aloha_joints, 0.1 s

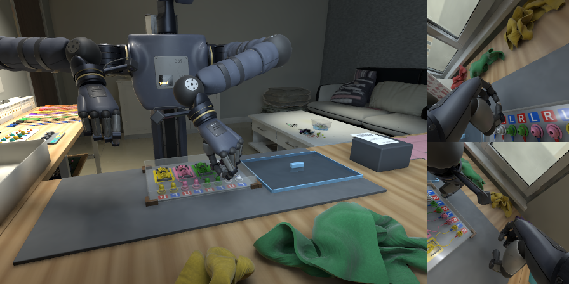R joints 98 60 -97 119 66 -63 52, 524 -202 144, 0 0 -100, 97 26 0, 11, tips 18 28 107, 17 66 108, 6 43 74, -10 40 66, -21 39 60. L joints 94 10 -108 86 61 -88 96, 579 39 56, -9 19 -98, -94 -34 2, 0, tips 18 -36 106, 19 -55 108, 7 -45 63, -10 -43 56, -22 -42 51. Torso joints 545. Base. Camera 1110 -147 324, -91 28 -30, 29 96 -2
[1.643, 0.170, -1.891, 1.504, 1.062, -1.542, 1.684, 0.00, 0.018, -0.036, 0.106, 0.019, -0.055, 0.108, 0.007, -0.045, 0.063, -0.010, -0.043, 0.056, -0.022, -0.042, 0.051, 1.718, 1.042, -1.699, 2.082, 1.143, -1.093, 0.902, 0.12, 0.018, 0.028, 0.107, 0.017, 0.066, 0.108, 0.006, 0.043, 0.074, -0.010, 0.040, 0.066, -0.021, 0.039, 0.060, 0.545, 0.000, 0.000, 0.000]

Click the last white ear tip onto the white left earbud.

[1.641, 0.132, -1.929, 1.460, 1.218, -1.807, 1.813, 0.00, 0.018, -0.039, 0.104, 0.020, -0.051, 0.106, 0.007, -0.045, 0.063, -0.010, -0.043, 0.056, -0.021, -0.041, 0.051, 1.720, 1.041, -1.698, 2.082, 1.145, -1.095, 0.901, 0.12, 0.018, 0.028, 0.107, 0.017, 0.066, 0.108, 0.006, 0.044, 0.073, -0.010, 0.040, 0.066, -0.022, 0.039, 0.060, 0.544, 0.000, 0.000, 0.000]
